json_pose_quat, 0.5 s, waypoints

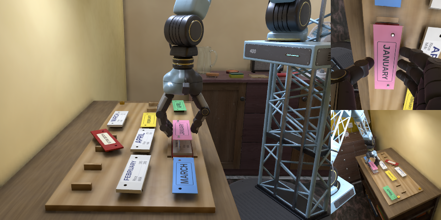R 637 179 81, 0 -1 -100, 90 -44 1, 52, tips 0 -39 176, 30 37 178, 0 37 178, -30 37 178. Base. Camera 1015 879 367, -40 -87 -28, -91 42 0
{"arm": {"position": [0.637, 0.179, 0.081], "rotation": [0.006, 0.849, 0.529, -0.003], "gripper": 0.052, "thumb": [0.000, -0.039, 0.176], "index": [0.030, 0.037, 0.178], "middle": [0.000, 0.037, 0.178], "ring": [-0.030, 0.037, 0.178]}, "base": [0.000, 0.000, 0.000]}

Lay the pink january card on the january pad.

{"arm": {"position": [0.637, 0.179, 0.048], "gripper": 0.051, "thumb": [0.000, -0.038, 0.176], "index": [0.030, 0.036, 0.178]}, "base": [0.000, 0.000, 0.001]}
